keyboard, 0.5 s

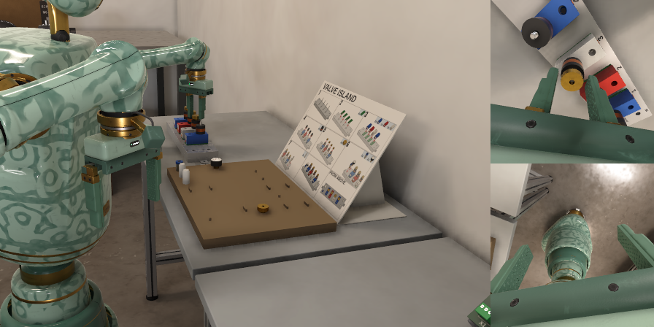R -177 338 728, 0 100 0, -55 0 -83, 110. L -154 431 1665, 0 100 0, -84 0 54, 36. Base. Camera 520, 1 34 94, 100 -3 0

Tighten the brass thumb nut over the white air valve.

L> q64
